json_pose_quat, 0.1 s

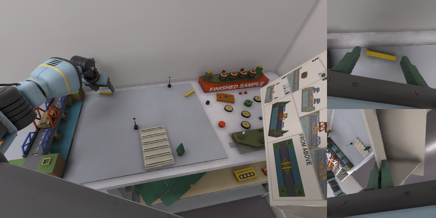R 479 -365 1256, 5 51 -86, -7 -86 -51, 3. L 669 492 897, 41 6 -91, 18 -98 1, 83. Base. Head 15 46. Camera 137 21 1405, 67 18 -72, 26 -97 0
{"right": {"position": [0.479, -0.365, 1.256], "rotation": [0.265, -0.963, 0.043, -0.017], "gripper": 0.003}, "left": {"position": [0.669, 0.492, 0.897], "rotation": [0.013, -0.973, -0.090, -0.211], "gripper": 0.083}, "base": [0.000, 0.000, 0.000], "head": [0.262, 0.803]}

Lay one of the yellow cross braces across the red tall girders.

{"right": {"rotation": [0.266, -0.963, 0.043, -0.017]}, "left": {"position": [0.669, 0.490, 0.884]}}
